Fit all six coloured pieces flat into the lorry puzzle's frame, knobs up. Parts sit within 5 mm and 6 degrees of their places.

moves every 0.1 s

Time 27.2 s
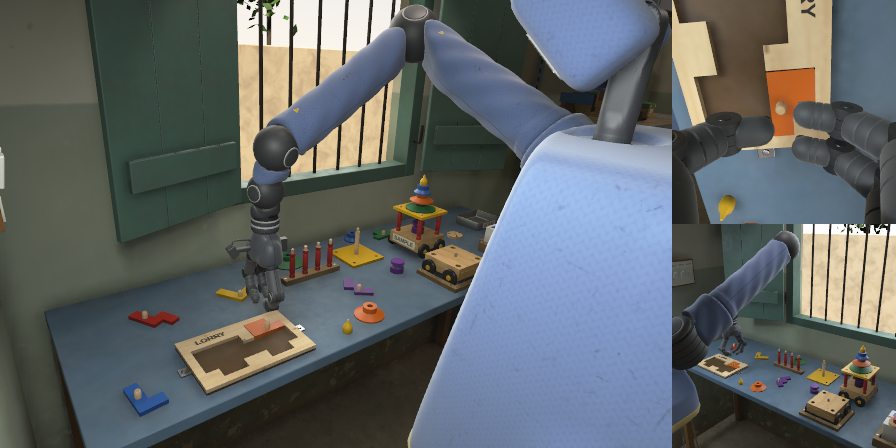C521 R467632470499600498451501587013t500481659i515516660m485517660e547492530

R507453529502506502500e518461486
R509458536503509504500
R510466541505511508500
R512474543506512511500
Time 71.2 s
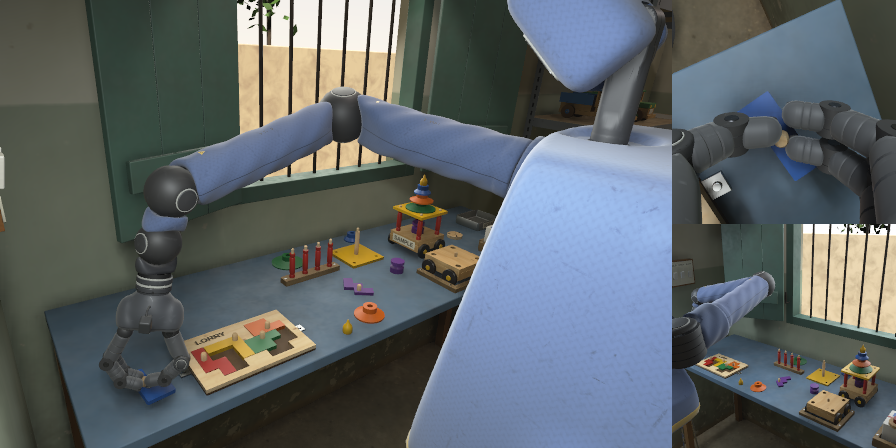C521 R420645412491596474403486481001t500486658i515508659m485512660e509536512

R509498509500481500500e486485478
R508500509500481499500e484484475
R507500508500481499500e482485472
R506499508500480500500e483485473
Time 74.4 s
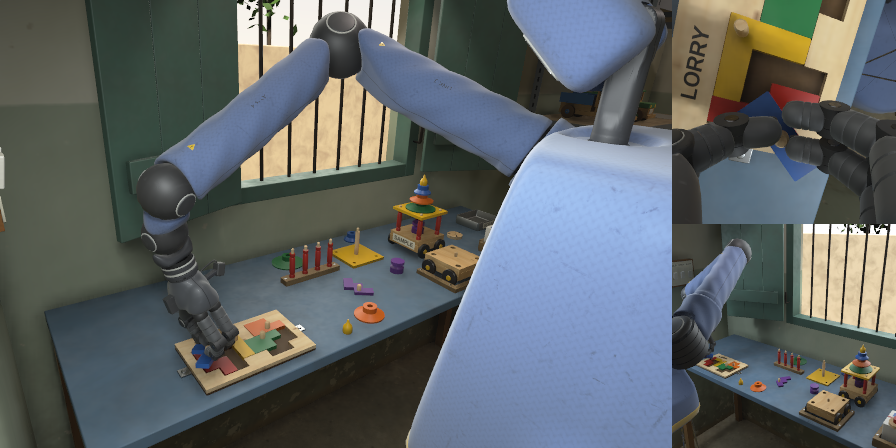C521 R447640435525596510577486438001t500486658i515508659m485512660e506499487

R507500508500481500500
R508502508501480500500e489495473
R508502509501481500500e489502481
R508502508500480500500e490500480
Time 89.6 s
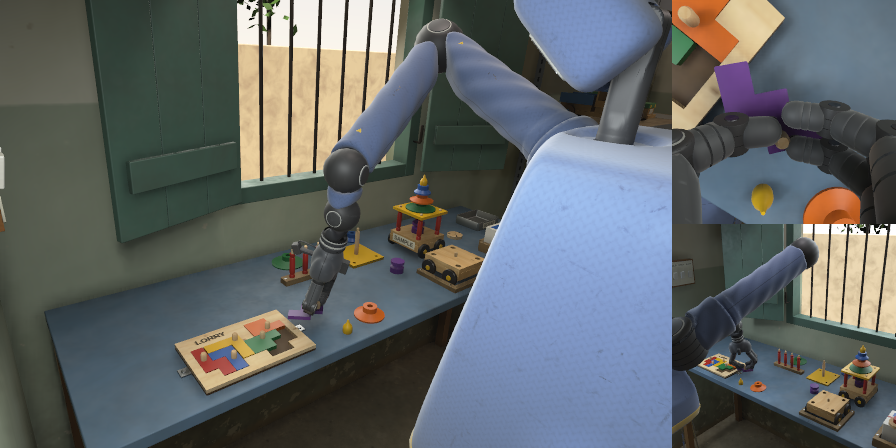C521 R493642482480596519523486596001t500486659i515508658m485513660e564498543

R488502486500481501500e475492484
R487503486500480501500e475492483
R487503486500480500500
R487503486499481500500
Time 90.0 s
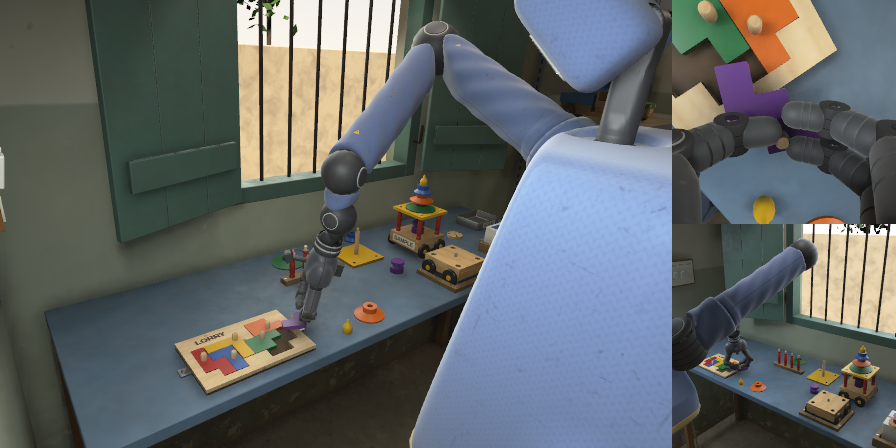C521 R488643475475596513495486599001t500486659i515508658m485513660e562499543

R487502486499481500500
R487503485499481501500
R486504483499483501500
R484504481499487500500e462493476
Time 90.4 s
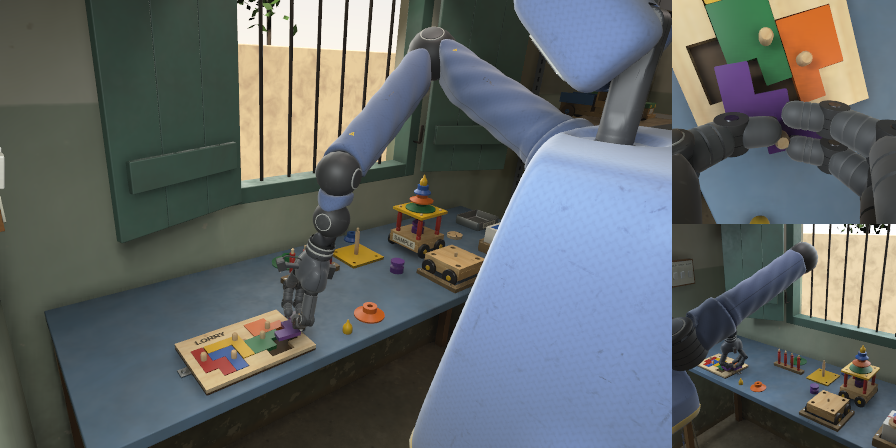C521 R483644467473596505471487595001t500486659i515508658m485513660e560502544

R483505481500491500500t500503499
R487506486t500502499i500501501m500497499
R494508494
R499505500
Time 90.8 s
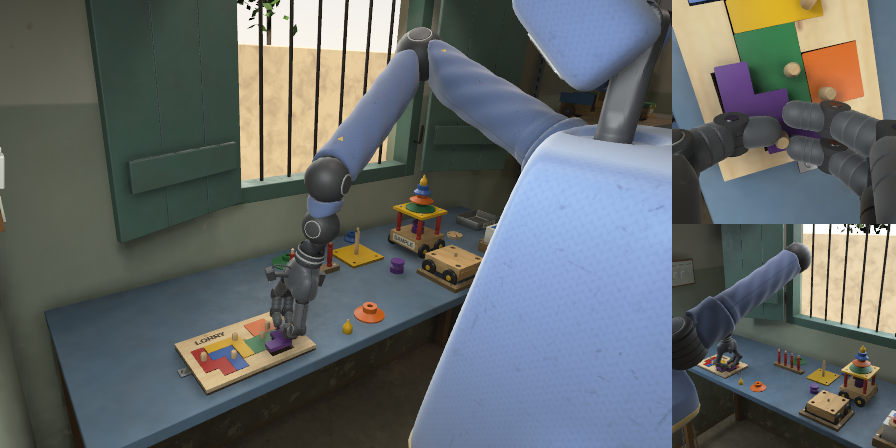C521 R478646461473596504465486593002t500486659i515508659m485513660e553503540

hold
hold
hold
hold
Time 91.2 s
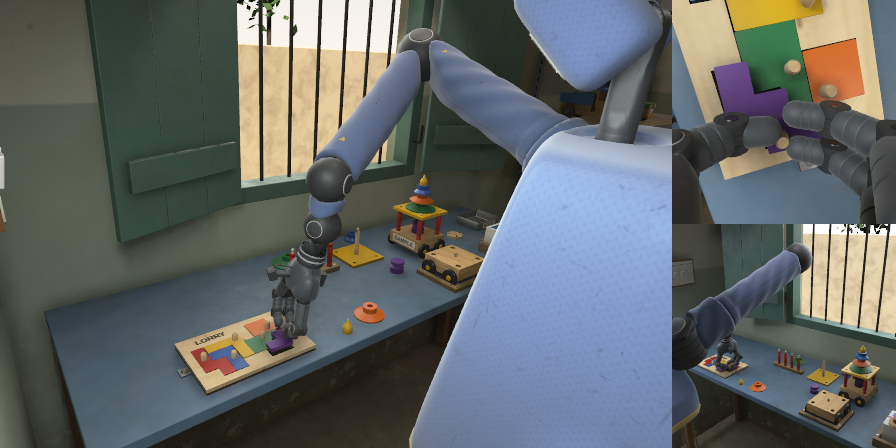C521 R479645462472596504466486593002t500486659i515508659m485513660e553504540

R500503500498497501500
R501505500497495502500
R501506502
R501505502
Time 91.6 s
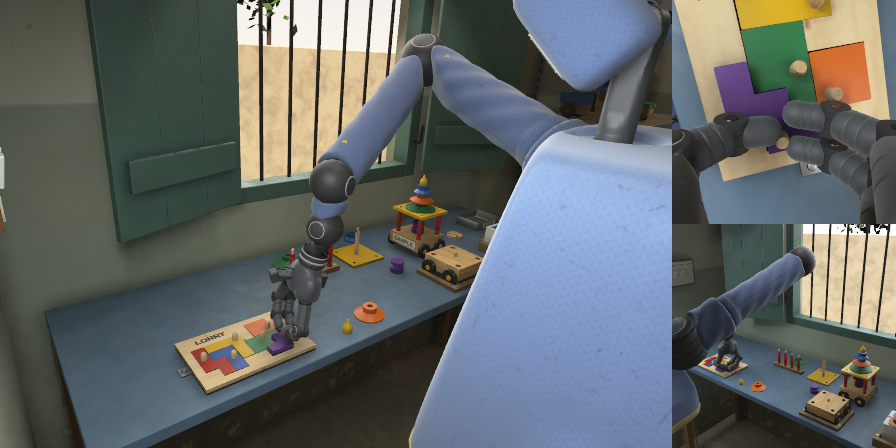C521 R479647461471596500462488592002t500486659i515508659m485513660e556506543

R500505501
R499506501
R499505502
hold
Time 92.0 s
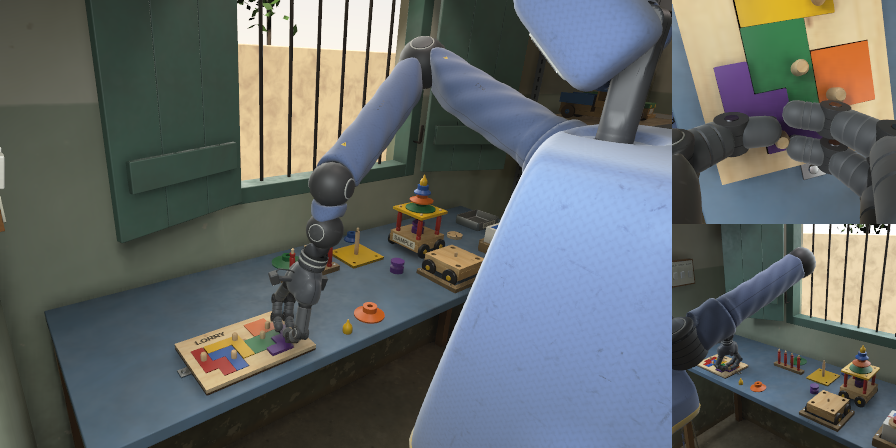C521 R479648461471596500462488592002t500486659i515508659m485513660e555508543

hold
hold
hold
hold
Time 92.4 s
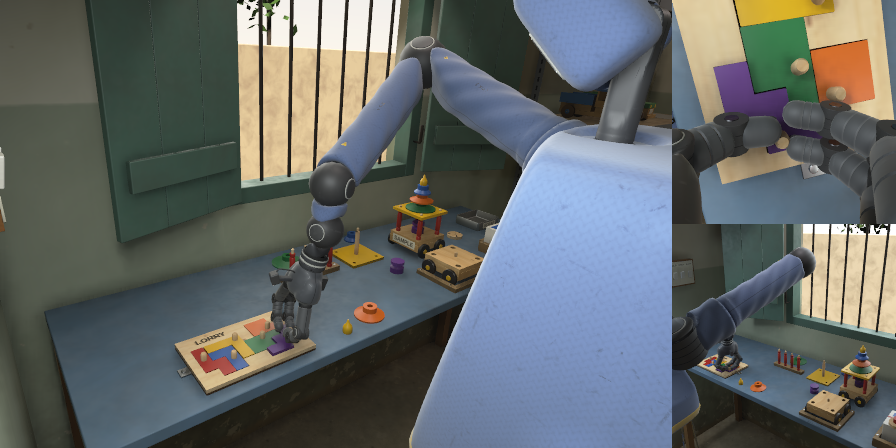C521 R479648461471596500462488592002t500486659i515508659m485513660e555508544

hold
hold
R500503502
R500504502t500501499m500498499
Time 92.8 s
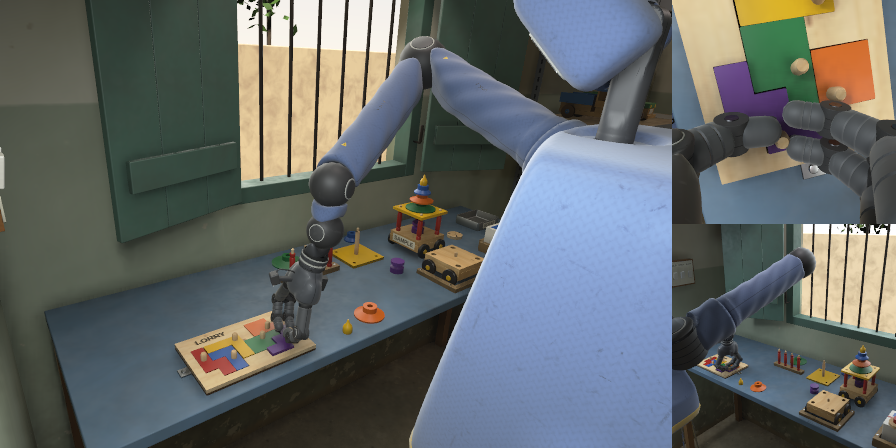C521 R479648461471596500462488592002t500486659i515508659m485513660e555508544

R499504501m500499500
R499503501t500499500i500501500m500501500
Rt500498500i500503500m500502500
R500500502t500497500i500504500m500504500
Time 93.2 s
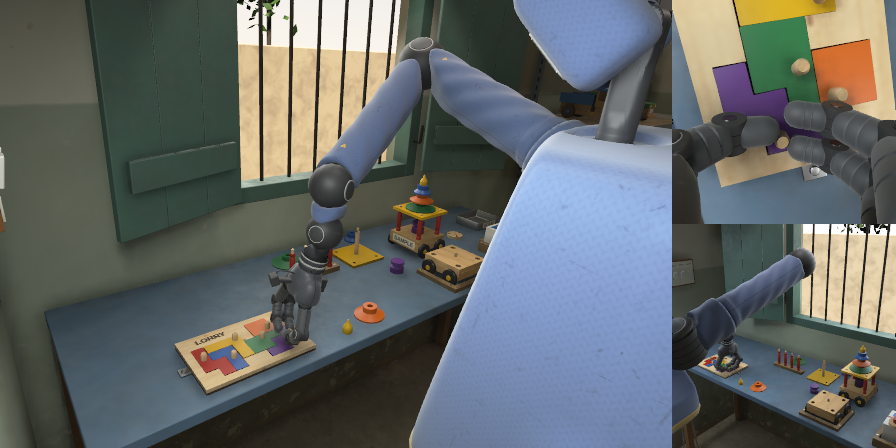C521 R479649461471596500462488592005t500484659i515510659m485515661e555508544

R500495502t500496500i500505500m500505500
R500488502i500505500
R501478501t500490500i500513501m500510500
R502469501500500501500t500483500i500520501m500517500e492462478
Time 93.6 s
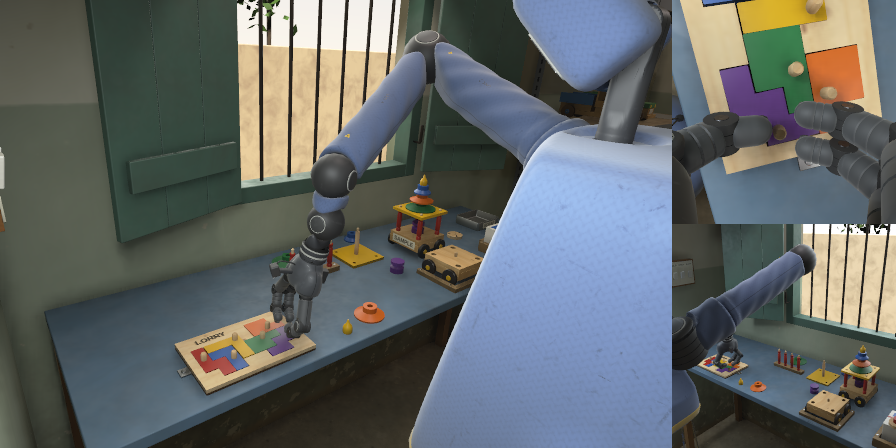C521 R479642461470596500462488592022t500476659i515520660m485523661e557505543

R505459500502500502500t500482506i500525512m500523512e495452474
R508454499504500503500t500478516i500522516m500524517e497448472
R510454499505500504500t500476516i500525514m500526514e497448468
R510457498505501505500t500474509i500525507m500526506e496448467
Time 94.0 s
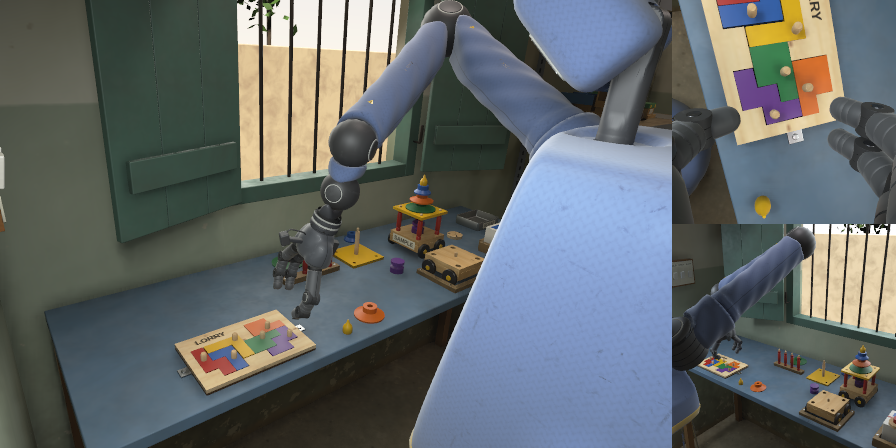C521 R483622460465593506463480591083t500447675i515552677m485555678e565489539

R510465499504501505500t500474503i500524503m500526502e494454467
R508473499504501504500t500471500i500526501m500521500
R505483500503500502500t500476500i500521501m500522499
R502490500502500501500t500485500m500516499
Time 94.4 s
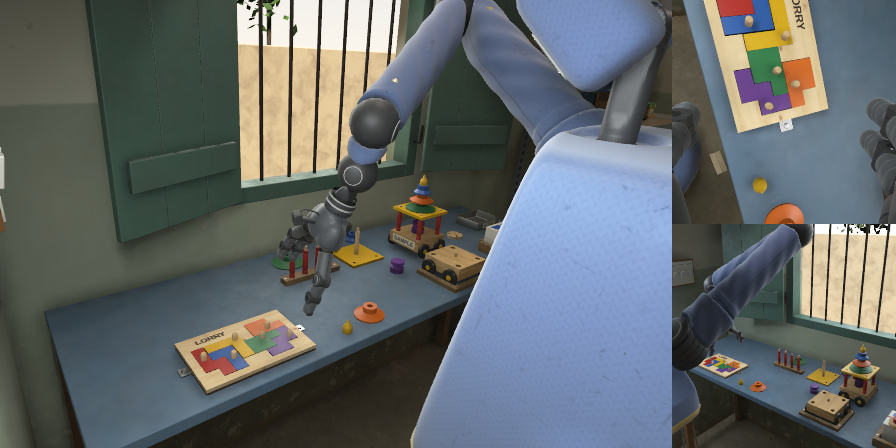C521 R486611459460591511465474590149t500413677i515583679m485586678e571477535

R500496502i500510499
Rt500496499m500502500
Rt500498499
hold
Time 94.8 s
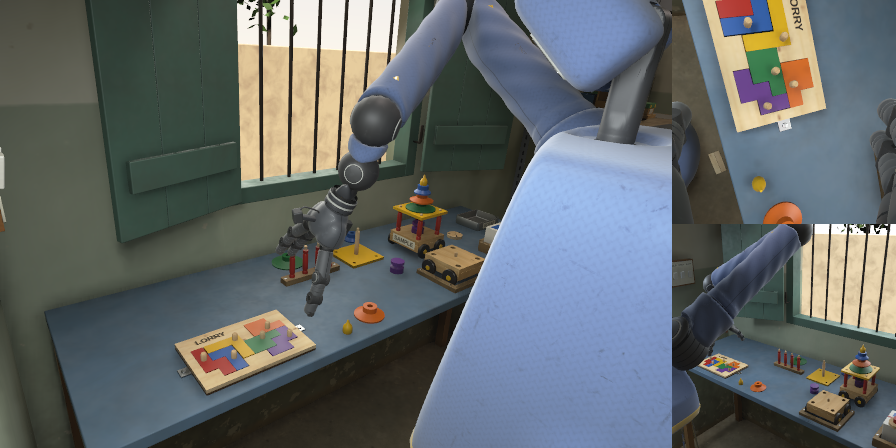C521 R486611459460591511465473590152t500408676i515590678m485591678e571476534

hold
hold
hold
hold
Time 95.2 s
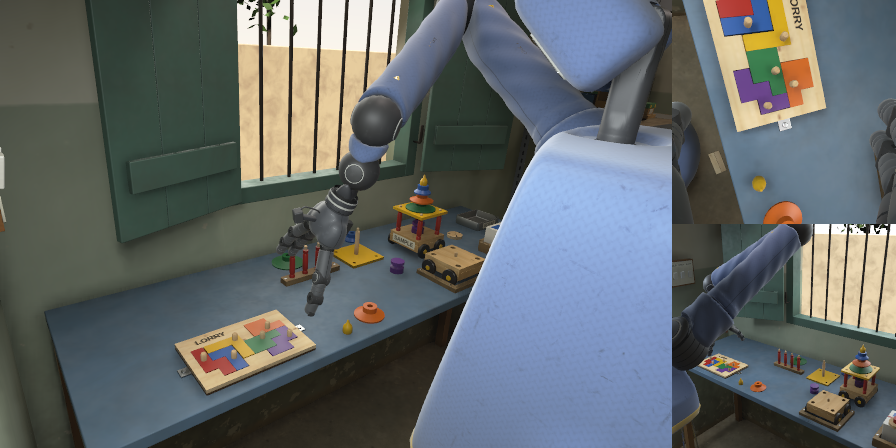C521 R486611459460591511465473590152t500408676i515590678m485591678e572476534

hold
hold
hold
hold
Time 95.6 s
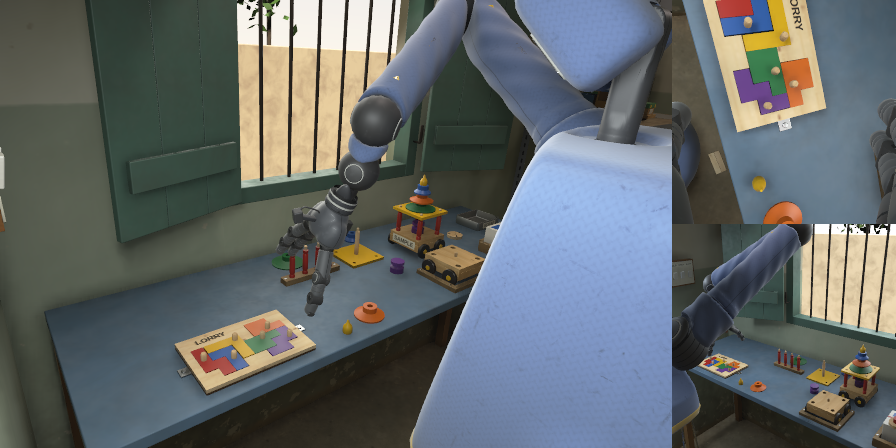C521 R486611459460591511465473590152t500408676i515590678m485591678e571476534

hold
hold
hold
hold
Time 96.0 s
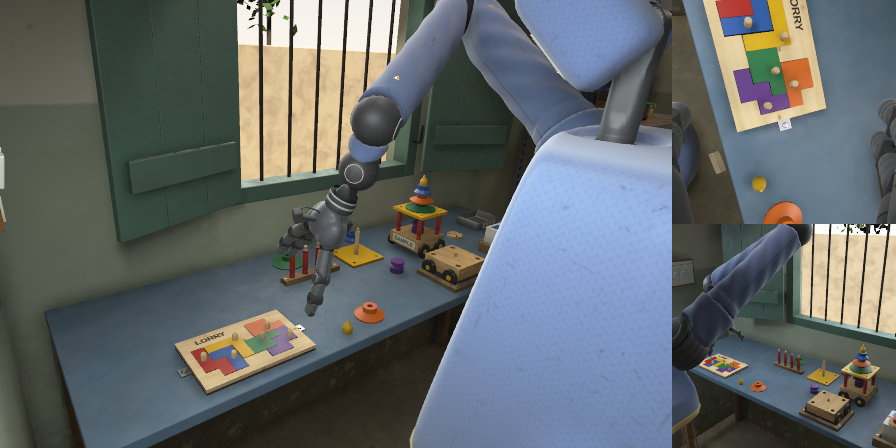C521 R486611459460591511465473590152t500408676i515590678m485591678e571476534

done
